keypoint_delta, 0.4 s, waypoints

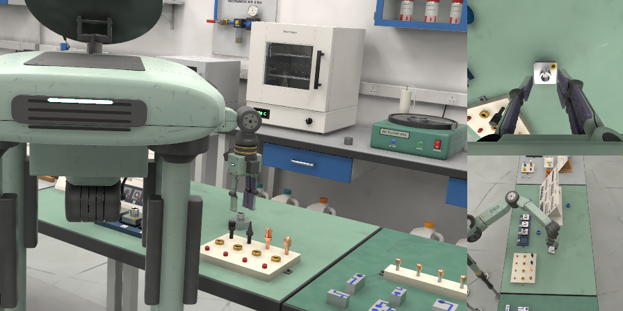R 57 514 1653, 0 100 0, 78 0 63, 45. Base. Camera 584, 1 22 98, 100 -7 0

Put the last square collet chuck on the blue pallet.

R500526500500500500500499500 B500500500
